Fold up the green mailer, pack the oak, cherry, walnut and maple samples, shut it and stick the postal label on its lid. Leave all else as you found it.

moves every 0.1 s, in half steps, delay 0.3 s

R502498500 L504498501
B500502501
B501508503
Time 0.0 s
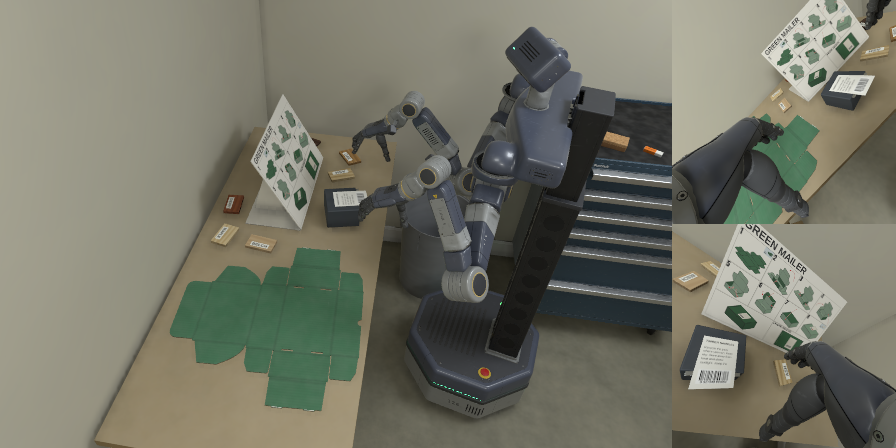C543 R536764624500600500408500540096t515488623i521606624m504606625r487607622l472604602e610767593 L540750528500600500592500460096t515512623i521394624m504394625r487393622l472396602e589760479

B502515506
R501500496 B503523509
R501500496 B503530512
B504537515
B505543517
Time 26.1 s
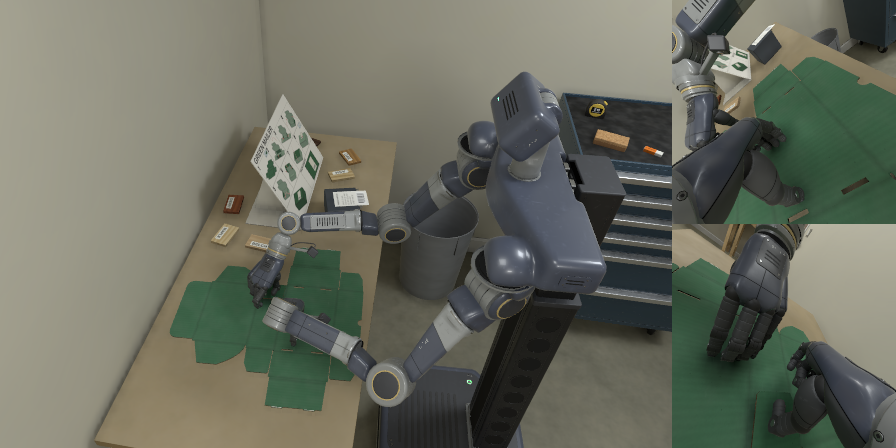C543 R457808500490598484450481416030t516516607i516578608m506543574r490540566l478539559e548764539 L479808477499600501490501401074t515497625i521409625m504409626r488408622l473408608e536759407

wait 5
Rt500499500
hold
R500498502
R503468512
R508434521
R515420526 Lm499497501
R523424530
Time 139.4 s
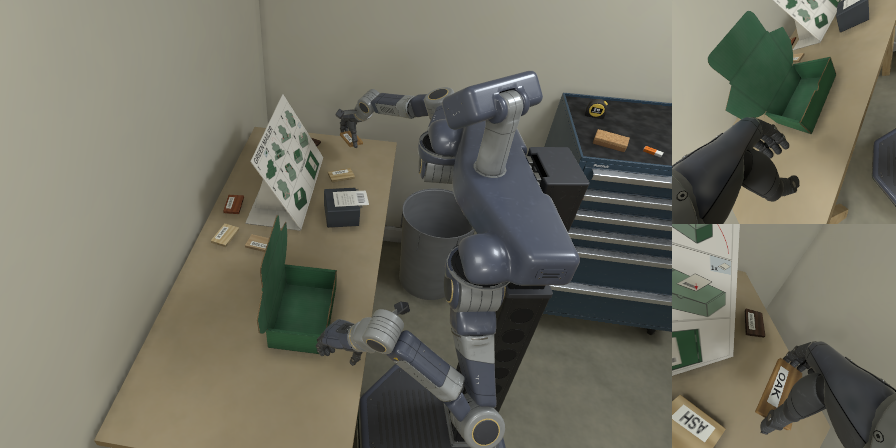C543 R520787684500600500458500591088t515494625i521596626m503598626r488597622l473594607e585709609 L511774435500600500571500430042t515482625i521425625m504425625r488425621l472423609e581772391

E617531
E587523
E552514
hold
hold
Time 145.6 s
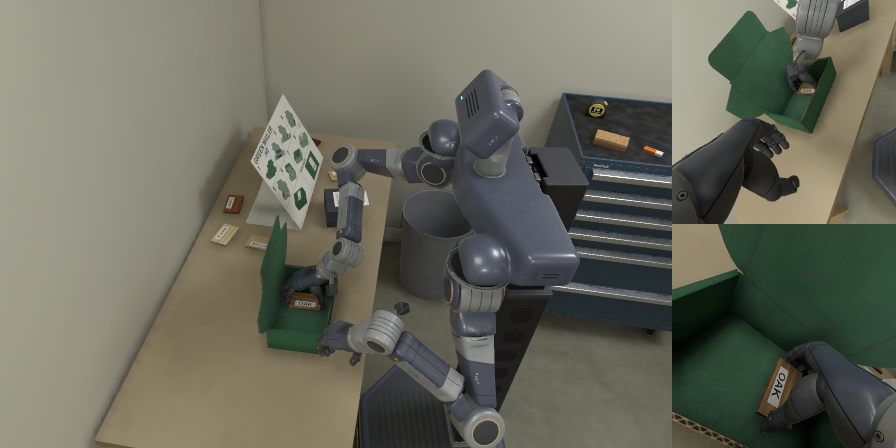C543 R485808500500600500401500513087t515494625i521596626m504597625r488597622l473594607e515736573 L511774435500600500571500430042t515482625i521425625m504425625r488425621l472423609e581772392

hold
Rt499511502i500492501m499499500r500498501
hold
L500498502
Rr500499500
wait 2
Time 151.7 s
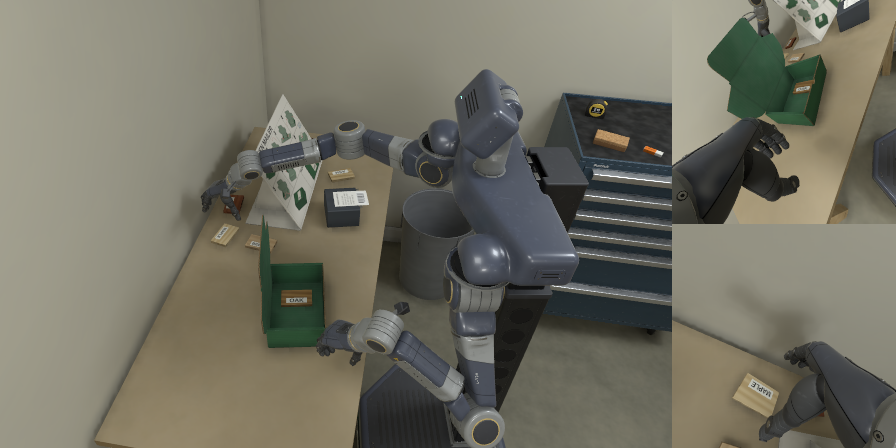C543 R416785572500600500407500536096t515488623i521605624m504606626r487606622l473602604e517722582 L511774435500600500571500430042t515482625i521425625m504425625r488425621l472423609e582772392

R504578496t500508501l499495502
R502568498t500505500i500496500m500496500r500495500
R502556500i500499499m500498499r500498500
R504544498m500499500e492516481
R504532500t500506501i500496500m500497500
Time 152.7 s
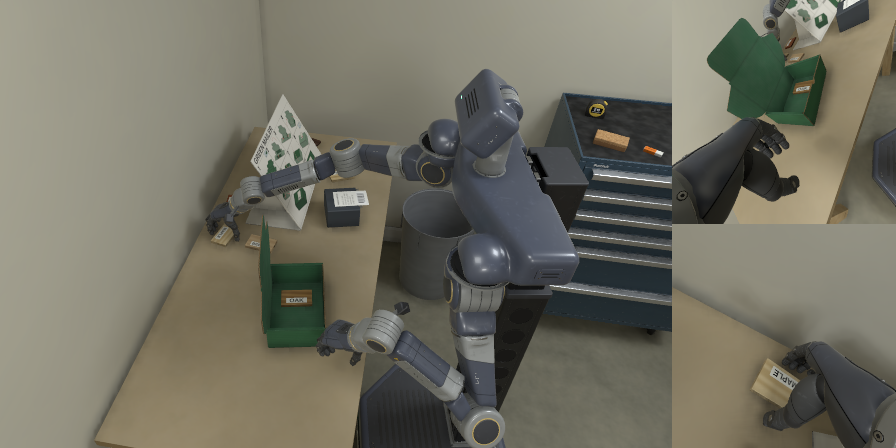C543 R416808571500600500407500536076t515502625i521592626m504593625r488595622l473592608e515733575 L511774435500600500571500430042t515482625i521425625m504425625r488425621l472423609e582772392

hold
Rt500506500i500496500m500496501r500496500l500495501
Rt500513500i500488500m500488501r500488500l500487501
Rt500513500r500488500
Rt500512500i500489500m500488500r500488500
Rt500511500i500488500m500488500r500488500l499493499
Rt500510500i500488500m500488500r500488500l499496500
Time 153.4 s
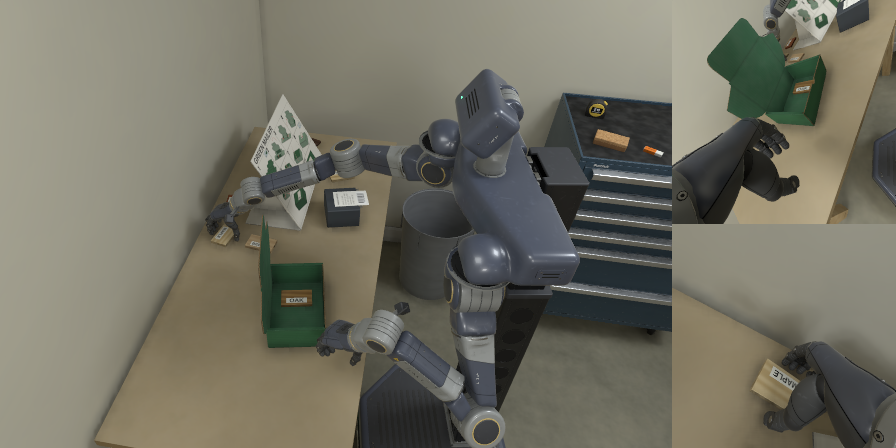C543 R416808571499600500407499536071t515505624i521589626m504591625r488590622l473585610e515733575 L511774435500600500571500430042t515482625i521425625m504425625r488425621l472423609e582772392

Rt500501500i500499500m500501500r500499500l499500500
Rt500507499i500499499m500502499r500499499l500503500
Rt500514498i500498499
Rt500515498i500496499m500500499r500499500
Rt500515499i500493500m500496500l500499500
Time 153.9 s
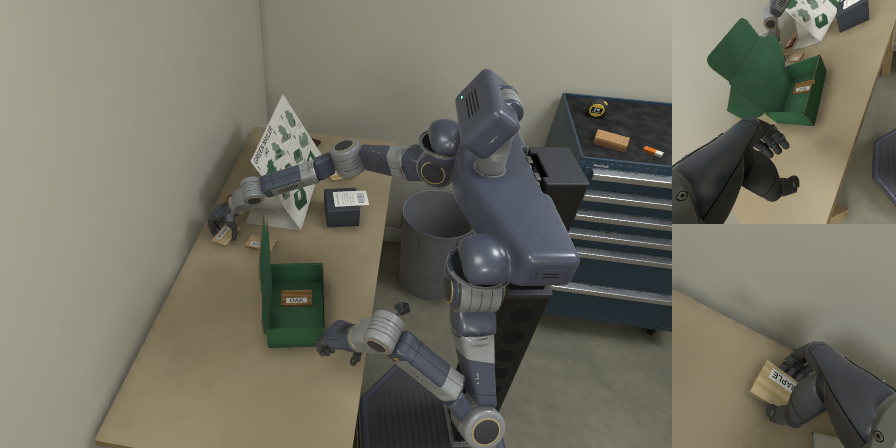C543 R416808571499600500407499536051t516511625i521577626m504577626r487576622l472574609e515733575 L511774435500600500571500430042t515482625i521425625m504425625r488425621l472423609e582772392

Rm500495500l500498500
hold
Ri500492499
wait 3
R504494500
R504482500
R502458500
R502436500
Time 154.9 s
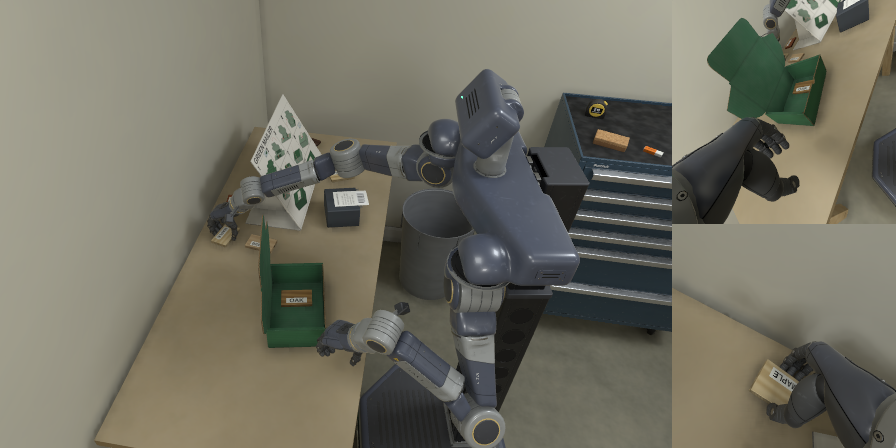C543 R416808571500600500407500537051t516513625i521579625m504579625r487579622l473576609e515733575 L511774435500600500571500430042t515482625i521425625m504425625r488425621l472423609e582772392

R502412500t499515498m500497499
R504404500e500450524
R504434498e495464512
hold
R502498498
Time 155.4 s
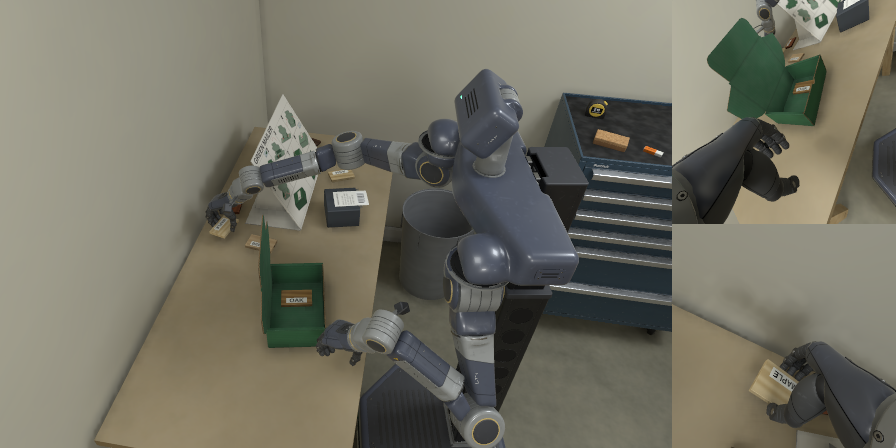C543 R416795571500600500407500537051t516513625i521579625m504579625r487579622l473576609e517728580 L511774435500600500571500430042t515482625i521425625m504425625r488425621l472423609e582772392

hold
R508498497
R545490490500490500500
R587482480500478500500
R606478476500474500500e579494571
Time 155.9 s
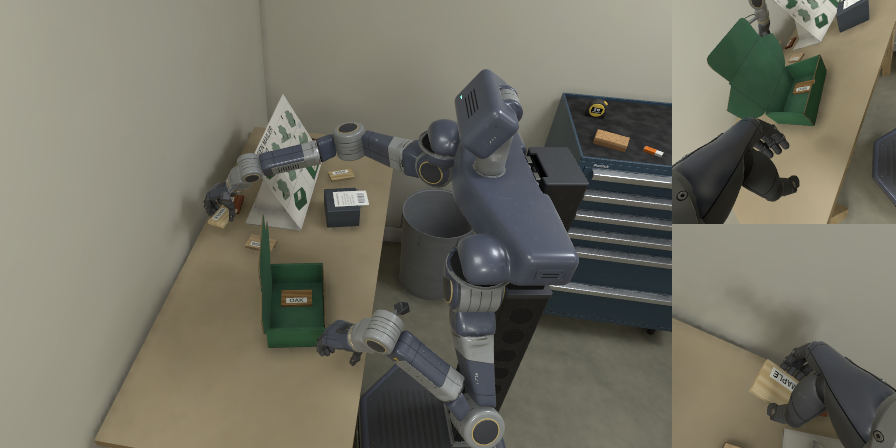C543 R416787571500600500407500536051t515514625i521579625m504579625r487579622l473576609e517723582 L511774435500600500571500430042t515482625i521425625m504425625r488425621l472423609e582772392

R608478472500474500500e578490561
R606480472500472498500e575490551
R604480470500472498500e574490543
R604482470500472498500e576490537
R602482469498470498500e575490531
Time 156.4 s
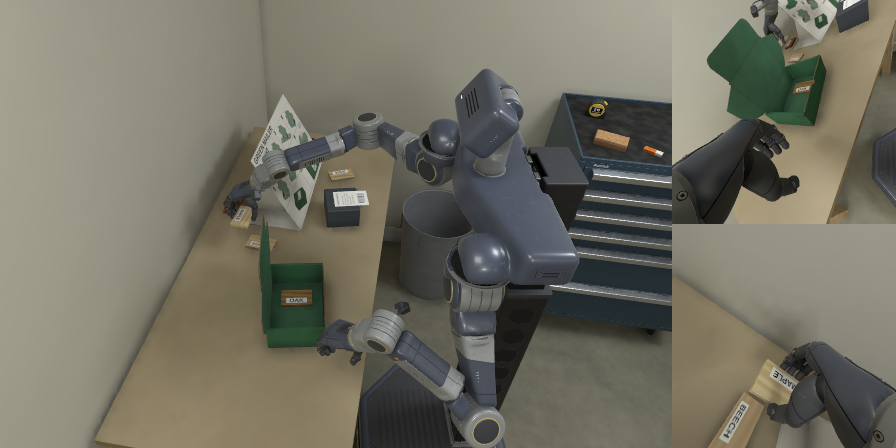C543 R437783566499600500402499520051t515514625i521579625m504579625r487579622l473576609e533722597 L511774435500600500571500430042t515482625i521425625m504425625r488425621l472423609e582772392

R590486470498464498500e566490524
R576492471500456498500e556484519
R566494472500452498500e550482516
R561494468500452500500e541484510
R557496465500452500500
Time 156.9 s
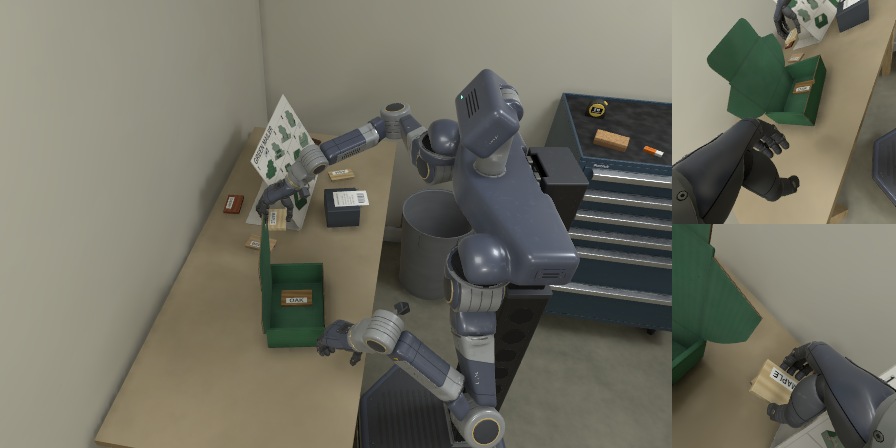C543 R464779558500600500400500491051t515514625i521579625m504579625r487579622l473576609e554720607 L511774435500600500571500430042t515482625i521425625m504425625r488425621l472423609e582772392

R551498461500452498500
R540500456498452498500
R530500451498452500500
R519502448500450500500
R511502447500450500500e457512490
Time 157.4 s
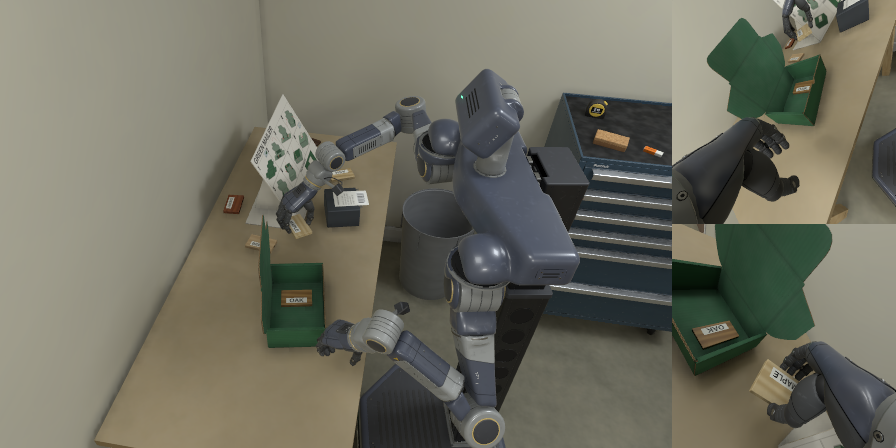C543 R479778549500600501414500449051t515514625i521579625m504579625r487579622l473576609e563716609 L511774435500600500571500430042t515482625i521425625m504425625r488425621l472423609e582772392

R505502443500452500500e447510487
R503504440500454500500e440514481
R503504440500454500500e438516478
R501504440500452500500e433516472
R498506434500454500500e428518464
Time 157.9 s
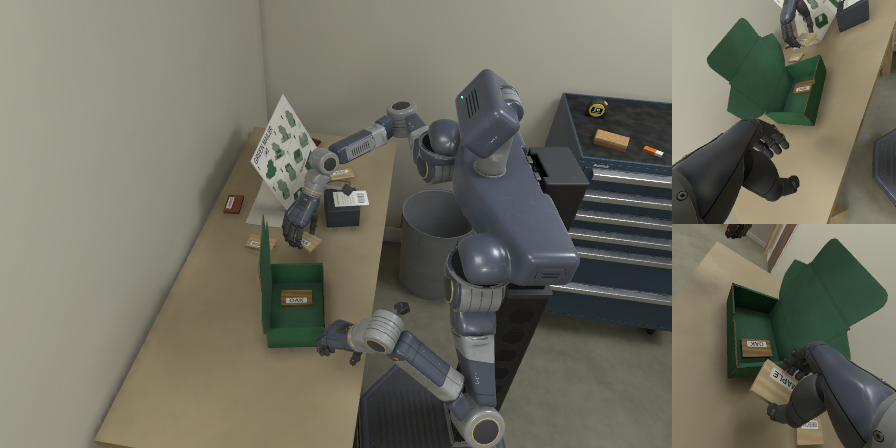C543 R484779535500600500446500416051t515514625i521579625m504579625r487579622l473576609e555720607 L511774435500600500571500430042t515482625i521425625m504425625r488425621l472423609e581772392

R493510426500456500500t501514498r501497499e422518455
R487514419500460500500e417516445
R480516417500466500500e418512439
R489510447498480500500
R498502482
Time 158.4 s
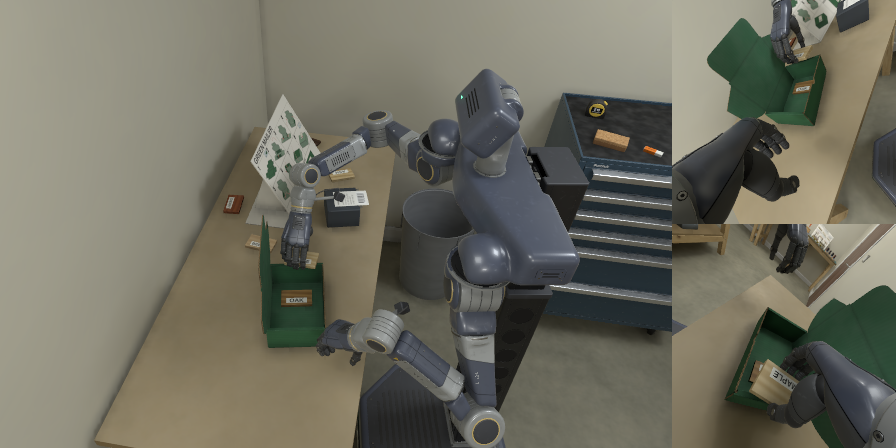C543 R483781517500600500487500401051t515514625i521579625m504579625r487579622l473576609e536724598 L511774435500600500571500430042t515482625i521425625m504425625r488425621l472423609e582772392

hold
R502498504500500502500
R502498502
hold
hold
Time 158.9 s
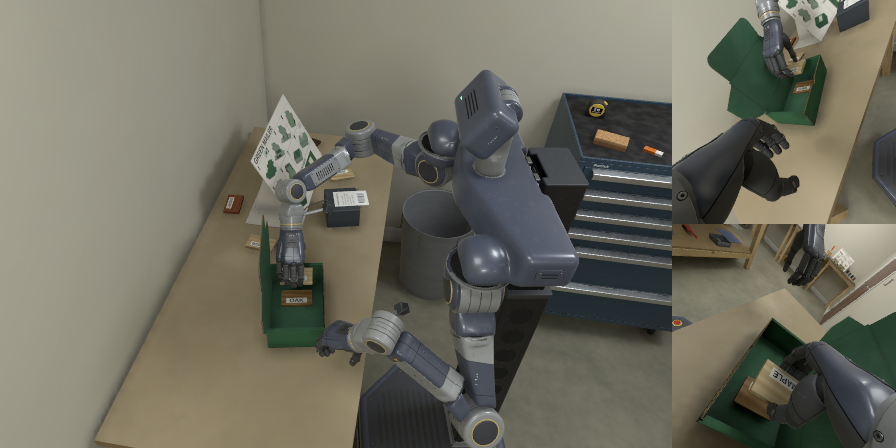C543 R480783506500600500504500400051t516513624i521579625m504579625r488579621l473576609e526726590 L511774435500600500571500430042t515482625i521425625m504425625r488425621l472423609e581772392

L500500500
hold
hold
hold
R502536500
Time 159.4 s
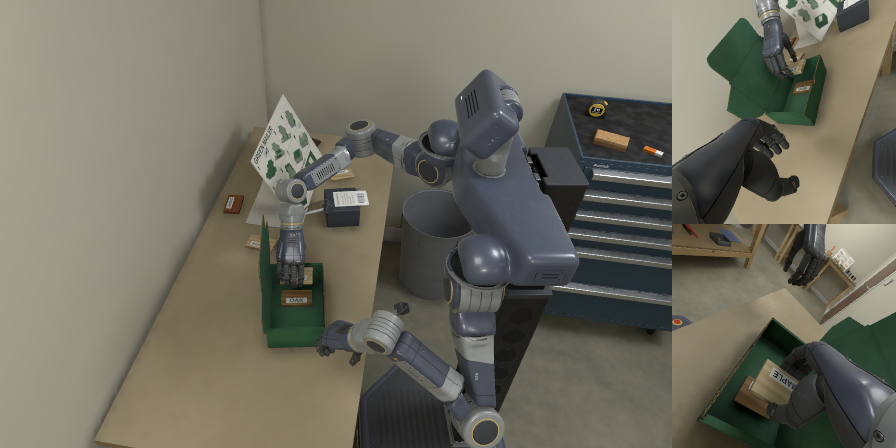C543 R480783506500600500504500400051t516513624i521579625m504579625r488579621l473576609e526726590 L511774435500600500571500430042t515482625i521425625m504425625r488425621l472423609e581772392

R502572498
R504586498t500514498i499493499r500499500e503542484
R502580500e503534486
R504556502
R504532502
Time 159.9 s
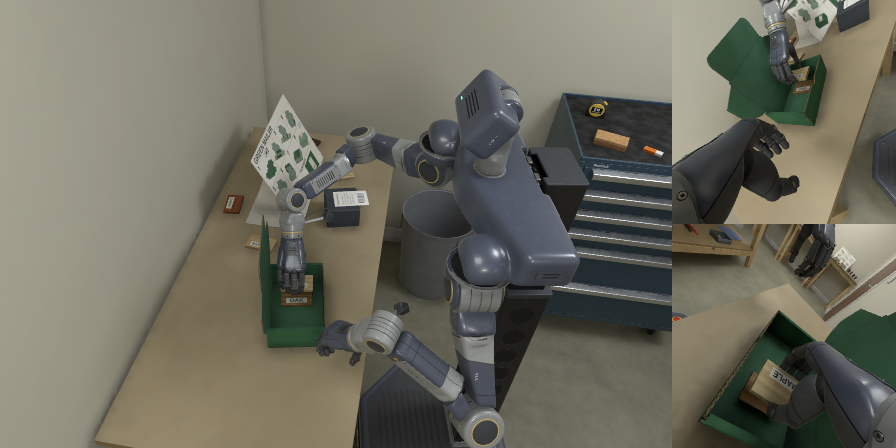C543 R480793505500600500504500400051t516513624i521579625m504579625r488579621l473576609e526731589 L511774435500600500571500430042t515482625i521425625m504425625r488425621l472423609e581772392

R500516500
R502510500
hold
hold
Rt499510499i500494500m500497500 Lt500504500i500496500m500496500r500496500l500496500
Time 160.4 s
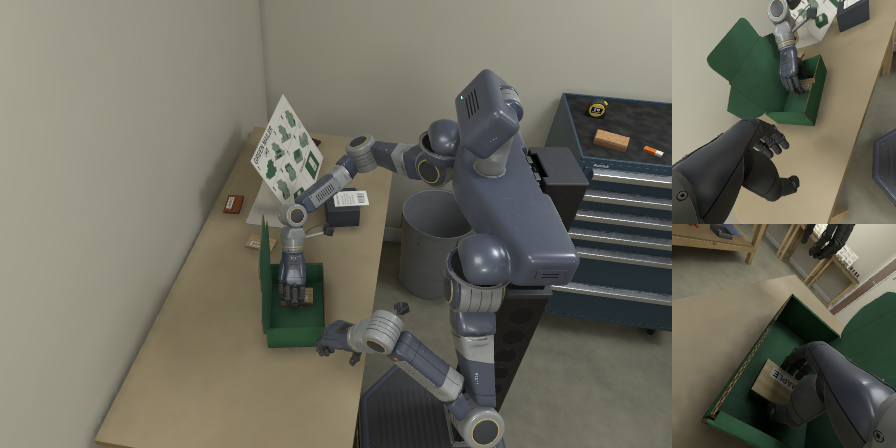C543 R480805505500600500504500400051t516514624i520579625m504579625r488579622l473576609e527737587 L511774435500600500571500430042t515482625i521425625m504425625r488425621l472423609e581772392

Rt500503500i500498500m500499500r500499500 Lt500512500i500488500m500488500r500487500l500487500
Rt500499500i500501500m500501500r500501500l500501500 Lt500520500i500480500m500480500r500482501l501484498
Rt500498500i500502500m500502500r500503500l500503500 Lt501524499i499477500m500476500r500479500l500482495
Rt500497500i500503500m500504500r500504500l500504500 Lt501520498i499483499m500480499r500480500l500488495
Rt500496500i500504500m500505500r500505500l500505500 Lm500488499
Rt500490500i500510500m500510500r500511500l500516498 Lt500505499i500496499l499493496
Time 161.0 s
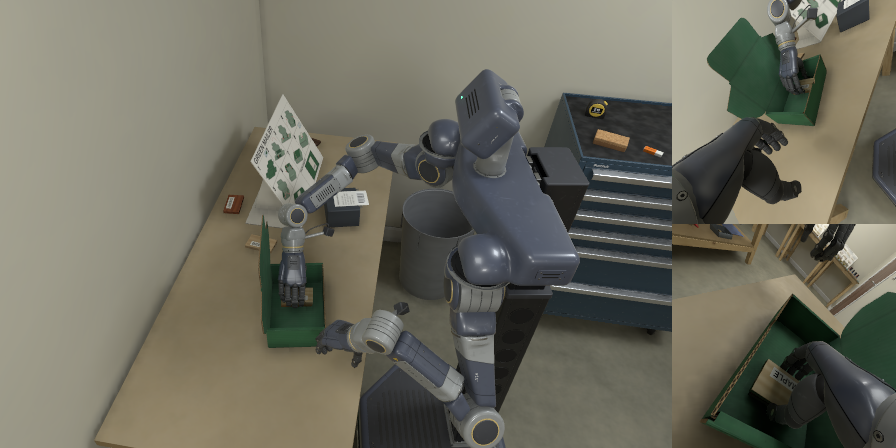C543 R480805505500600500504500400052t515513624i520580625m504580625r488579622l473576609e527737586 L511774435500600500571500430057t515489625i521417625m504417626r487417622l472413609e581772392

hold
Rl500510498
Rm500502500
L500492498l500498499e493492485
L485458491e456456432
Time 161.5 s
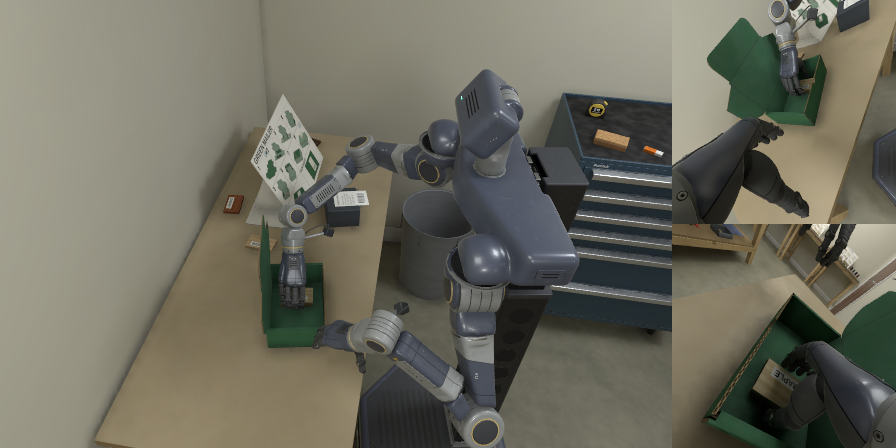C543 R480805506500600500504500400071t515504624i520590626m504590625r488590622l472591608e527737586 L511774435500600500571500430096t515512623i521395624m504394625r487393622l472398604e581772392

R502492500l500499500 L470418485500502500500e413426401
R500462498 L460398484500504500500e394414415
R500428500l500499501 L458396484e400414437
R502412502l500499501 L456398482502502500500e411414454
R506410503 L454400480502504500500e423414467
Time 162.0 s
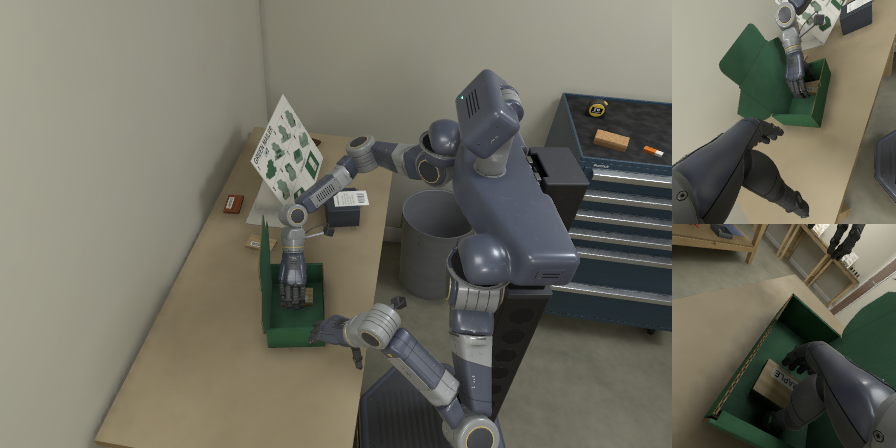C543 R481805506500600500504500400075t515501624i520591625m504591625r488592622l473593607e527737587 L507765433500600499571499429096t515512623i521395624m504394625r487393622l472396602e572763380

R511414513500506498500l500501500 L442410475500504500500e430418478
R520422526500516498500 L429424470500504502500e439428489
R539442549500530500500 L417440465e446440499
R550462566500542500500 L410454462500502500500e450448505
R545480556500546500500 L406468460500504500500e451454511
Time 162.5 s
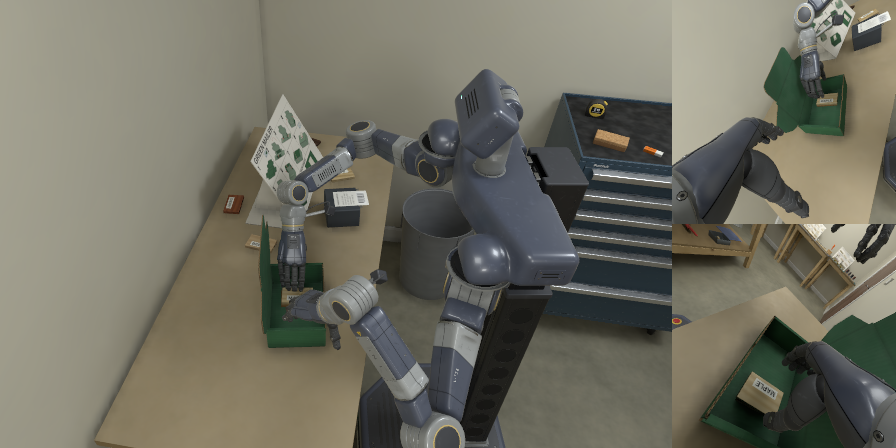C543 R481783507500600500502500400075t515501624i520591625m504591625r488592622l473592608e527726591 L493738427500600500568499427096t515512623i521395624m504394625r487393622l472396602e548740367

R530488537500548500500 L402476459e451458516
R521494528500548498500 L400482455500502502500e452458520
R520494526500548500500 L406484456498502502500e454456522
R522494526500550500500 L443490473498502502500
R522492526500550500500 L483496491
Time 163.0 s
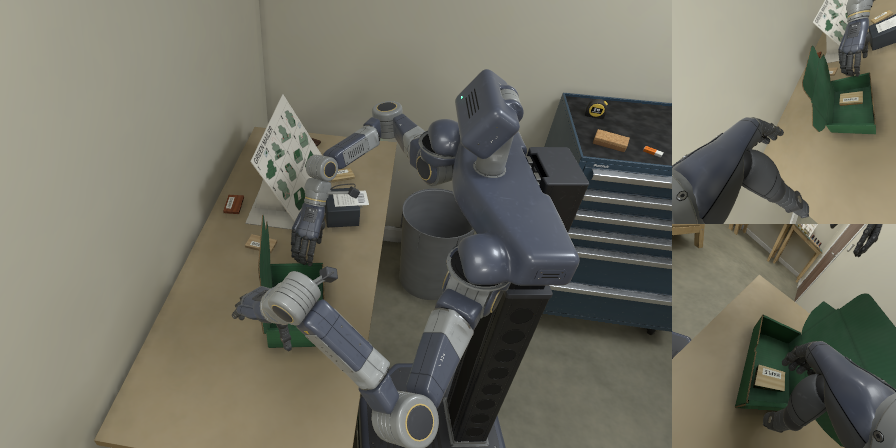C543 R491773520500600500465500406075t515501624i520591625m504591625r488592622l473593608e547717605 L468726417501600500566500425096t515512623i521395624m504394625r487393622l472396602e534725369

R522492526500550500500
R520492524500546500500
R511496515500528500500
R505500506500510500500e502494500
Re498496500
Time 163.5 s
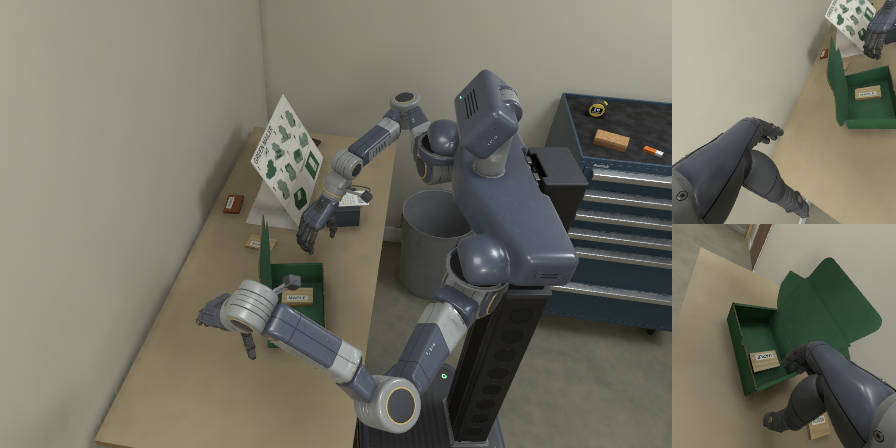C543 R496772527500600500427500432075t515501624i520591625m504591625r488592622l473593608e560712609 L455724411500600500565500424096t515512623i521395624m504394625r487393622l472396602e528719372

hold
R502498500
hold
hold
R502500500 L504498500
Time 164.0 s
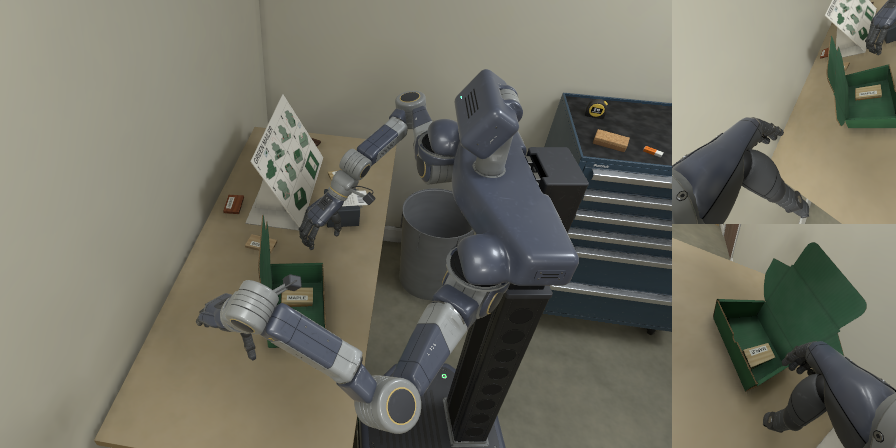C543 R498771529500600500419500442075t515501624i520591625m504591625r488592622l473593608e563712609 L455724411500600500565500424096t515512623i521395624m504394625r487393622l472396602e528719372

R502502502
hold
hold
hold
Le505488493
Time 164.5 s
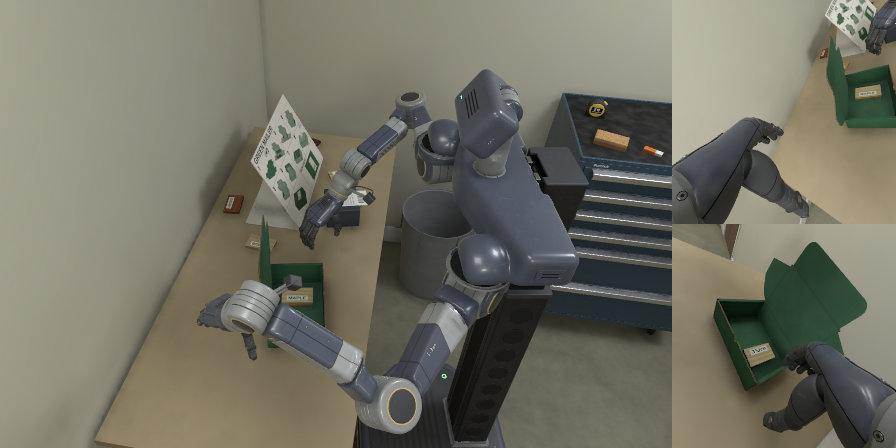C543 R498771529500600500419500442075t515501624i520591625m504591625r488592622l473593608e563712609 L455724411500600500565500424096t515512623i521395624m504394625r487393622l472396602e528719372

Le516470482
Le524452476
Le528444475
Re498500500 Le526442482
Le525444486
Le523442490
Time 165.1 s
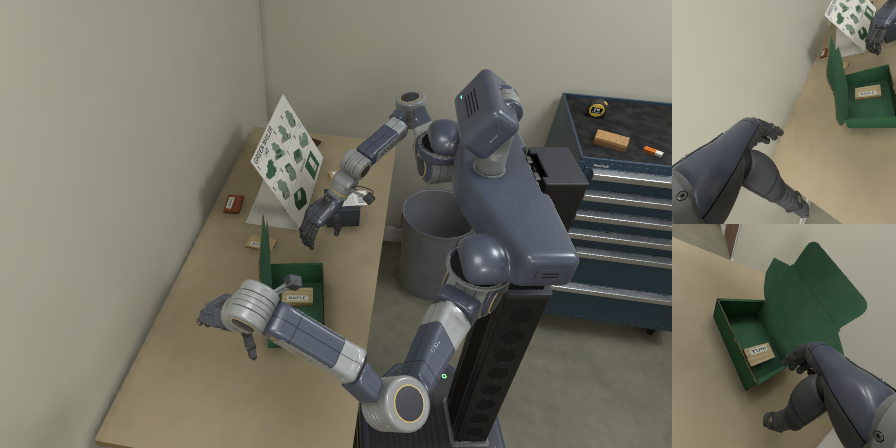C543 R498771529500600500419500442075t515501624i520591625m504591625r488592622l473593608e563712609 L455724411500600500565500424096t515512623i521395624m504394625r487393622l472396602e532713369

Le522444494
hold
hold
hold
hold
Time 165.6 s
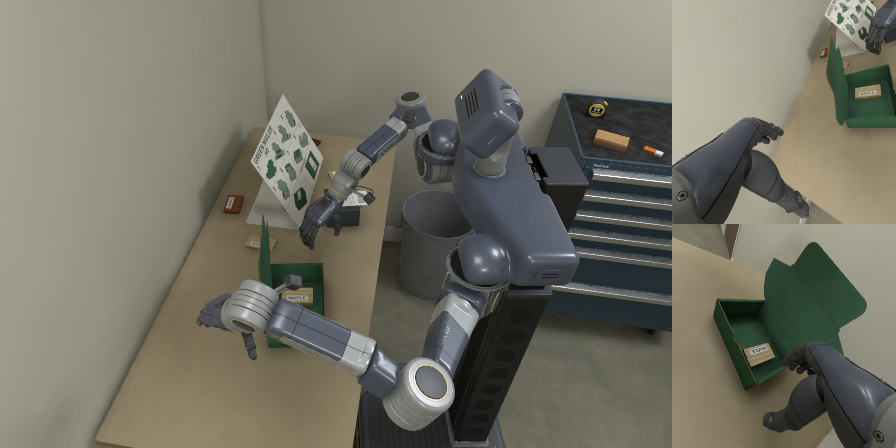C543 R498771529500600500419500442075t515501624i520591625m504591625r488592622l473593608e563712609 L455724411500600500565500424096t515512623i521395624m504394625r487393622l472396602e539697365

Le492508503
Le486530503
Le480540506
Le481538508
hold
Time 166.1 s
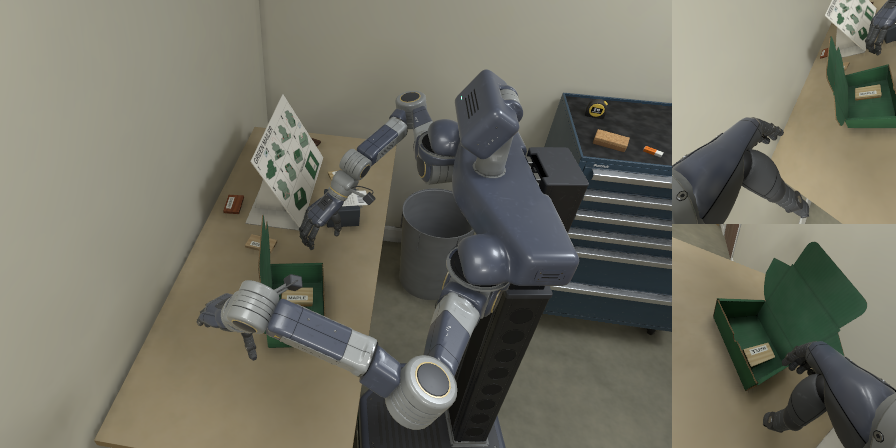C543 R498771529500600500419500442075t515501624i520591625m504591625r488592622l473593608e563712609 L455724411500600500565500424096t515512623i521395624m504394625r487393622l472396602e539697365

hold
hold
hold
B501498497
B503492490
B507484479
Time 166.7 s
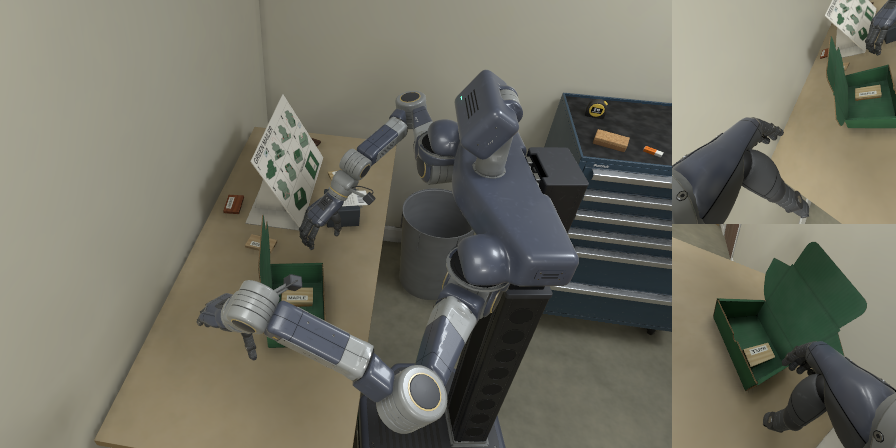C543 R498771529500600500419500442075t515501624i520591625m504591625r488592622l473593608e563712609 L455724411500600500565500424096t515512623i521395624m504394625r487393622l472396602e536704366

B510476467
B512468457
B515461448
L505496505 B517455440
B518450433
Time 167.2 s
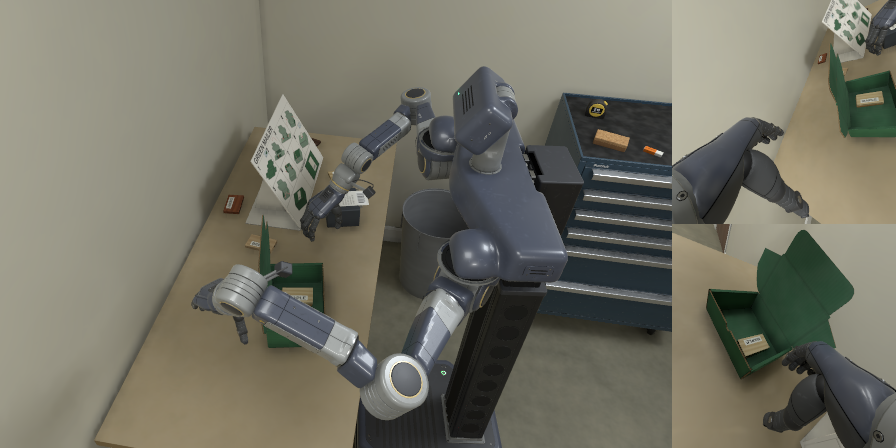C543 R498771537500600501416500445075t515501624i520591625m504591625r488592622l473593608e568712617 L450724421500600501562501421096t515512623i521395624m504394625r487393622l472396602e526704376

B519446427
B520444424
B520442423
B520442423
B519443424
